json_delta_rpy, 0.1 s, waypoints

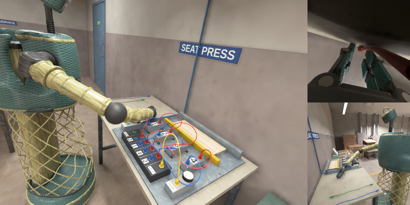R 758 262 29, 3 96 -29, -100 3 0, 28. Base. Camera 688 -1067 649, 6 92 -38, 99 -1 12

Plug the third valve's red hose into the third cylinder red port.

{"arm": {"position": {"x": 1.1, "y": 1.7, "z": -1.0}, "rotation": {"roll": 0.0, "pitch": 0.0, "yaw": -0.2}}}
